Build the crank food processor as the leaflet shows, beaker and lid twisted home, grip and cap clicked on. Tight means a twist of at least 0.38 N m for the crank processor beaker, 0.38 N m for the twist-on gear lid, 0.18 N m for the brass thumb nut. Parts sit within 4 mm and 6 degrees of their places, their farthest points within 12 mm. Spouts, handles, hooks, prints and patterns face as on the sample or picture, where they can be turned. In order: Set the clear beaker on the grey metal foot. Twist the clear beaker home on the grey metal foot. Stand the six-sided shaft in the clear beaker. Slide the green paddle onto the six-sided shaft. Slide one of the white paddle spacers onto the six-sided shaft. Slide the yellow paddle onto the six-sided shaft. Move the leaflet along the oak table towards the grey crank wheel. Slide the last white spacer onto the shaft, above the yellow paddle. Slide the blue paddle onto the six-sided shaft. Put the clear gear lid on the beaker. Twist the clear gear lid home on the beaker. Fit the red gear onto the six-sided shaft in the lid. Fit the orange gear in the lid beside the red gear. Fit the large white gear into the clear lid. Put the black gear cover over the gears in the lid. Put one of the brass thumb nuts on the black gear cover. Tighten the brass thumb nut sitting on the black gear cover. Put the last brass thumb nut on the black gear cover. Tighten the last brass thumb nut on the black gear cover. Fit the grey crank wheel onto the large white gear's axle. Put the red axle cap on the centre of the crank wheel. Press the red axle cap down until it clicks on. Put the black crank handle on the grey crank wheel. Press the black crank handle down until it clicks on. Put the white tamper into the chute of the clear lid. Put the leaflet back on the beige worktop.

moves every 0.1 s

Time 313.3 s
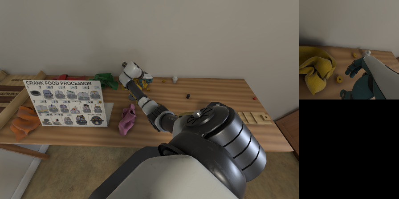C553 R492652399500600500571500571037t515520625i523572626m506572625r490540566l479539559e511618309 E457553

R518523514500513500500t500501500i500500499m500499500r500500501l500500501
R511521508501508500500i500502500m500501500
R505512503r500500501l500500501
R502503500500501500500
hold
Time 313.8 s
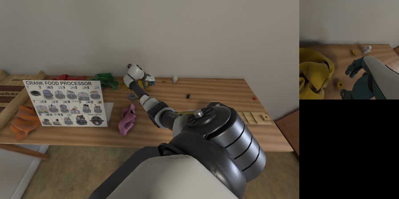C553 R496659402500600499578501563036t515521625i523573626m506572625r490540566l479539560e511616313 E457553

hold
hold
R500509499
R500520498501500499500
R500524498
R500519498
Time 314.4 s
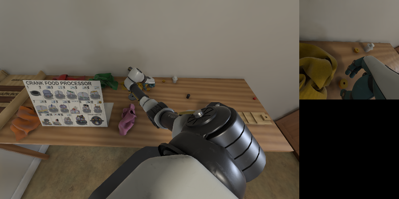C553 R496666402501600500578499563036t515521625i523573626m506572625r490540566l479539560e510616312 E457553

R500511499
hold
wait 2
R500498498
Rt500507500i500495500m500495500
hold
